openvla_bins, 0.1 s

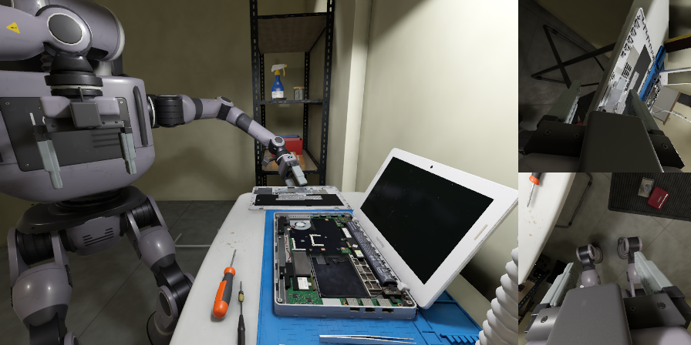R -276 1 395, 3 96 28, -75 20 -63, 94. L 146 56 860, 36 80 -48, 16 -56 -81, 76. Camera 298, -3 -96 -28

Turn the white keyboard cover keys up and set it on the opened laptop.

128 128 128 128 128 128 255 128 128 128 128 128 128 206
